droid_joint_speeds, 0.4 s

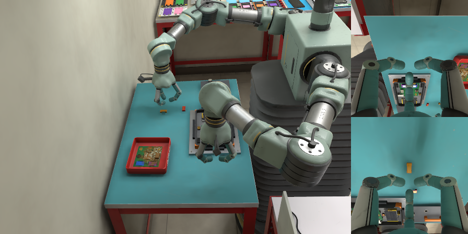R joints 103 7 -112 69 -97 91 -32, 580 -25 54, 0 0 -100, -49 -87 0, 22, tips 0 -19 132, 17 9 132, -17 10 133. L joints 95 70 -86 123 -124 119 44, 385 346 94, 0 0 -100, 86 51 0, 22, tips 0 20 132, 16 -10 133, -16 -10 133. Torso joints 254. Base. Camera 403 1055 825, 10 -78 -62, -99 -6 -9

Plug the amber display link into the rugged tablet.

[-0.17, -0.07, -0.03, -0.19, -0.03, -0.10, -0.06, 0.84, 0.000, 0.000, 0.000, 0.000, 0.000, 0.000, 0.000, 0.000, 0.000, 0.00, 0.00, 0.00, 0.00, 0.00, 0.00, 0.00, 0.84, 0.000, 0.000, 0.000, 0.000, 0.000, 0.000, 0.000, 0.000, 0.000, 0.000, 0.000, 0.000, 0.000]
